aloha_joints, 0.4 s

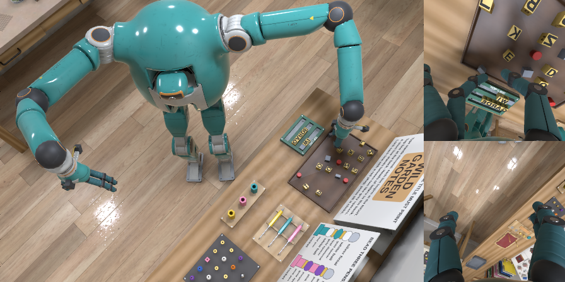R joints 98 56 -59 74 -84 110 132, 529 -228 339, 0 0 -100, 0 100 0, 126, tips 0 -75 146, 12 74 147, -12 74 147. L joints 19 108 -47 96 -72 60 -20, 269 590 63, -9 -2 -100, 96 -28 -8, 64, tips 0 20 145, 12 -103 128, -12 -19 147. Torso joints 485. Base. Camera 910 274 1361, -45 -11 -89, 0 99 -12
[0.336, 1.882, -0.819, 1.679, -1.252, 1.046, -0.347, 0.51, 0.000, 0.020, 0.145, 0.012, -0.103, 0.128, -0.012, -0.019, 0.147, 1.714, 0.969, -1.032, 1.287, -1.467, 1.914, 2.299, 1.00, 0.000, -0.075, 0.146, 0.012, 0.074, 0.147, -0.012, 0.074, 0.147, 0.485, 0.000, 0.000, 0.000]

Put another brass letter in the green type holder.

[0.435, 1.774, -0.916, 1.328, -1.229, 1.084, -1.253, 0.51, 0.000, 0.020, 0.145, 0.012, -0.103, 0.128, -0.012, -0.019, 0.148, 1.715, 0.970, -1.031, 1.289, -1.466, 1.915, 2.300, 1.00, 0.000, -0.075, 0.146, 0.012, 0.074, 0.147, -0.012, 0.074, 0.147, 0.485, 0.000, 0.000, 0.000]
